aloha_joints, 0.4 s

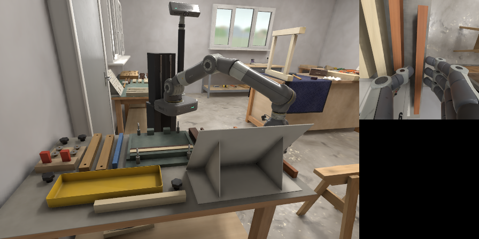R joints 0 55 5 55 -24 80 -81, 788 47 879, 2 5 -100, 48 88 5, 26, tips 0 -26 176, 30 23 178, 0 23 178, -30 23 178. Torso joints 684. Base. Camera 1101 -826 1353, -71 60 -37, 64 77 3
[-0.005, 0.965, 0.087, 0.968, -0.424, 1.402, -1.407, 0.17, 0.000, -0.026, 0.176, 0.030, 0.023, 0.178, 0.000, 0.023, 0.178, -0.030, 0.023, 0.178, 0.684, 0.000, 0.000, 0.000]

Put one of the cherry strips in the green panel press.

[-0.004, 0.962, 0.087, 0.973, -0.423, 1.398, -1.405, 0.12, 0.000, -0.021, 0.176, 0.030, 0.018, 0.178, 0.000, 0.019, 0.178, -0.030, 0.019, 0.178, 0.684, 0.000, 0.000, 0.000]
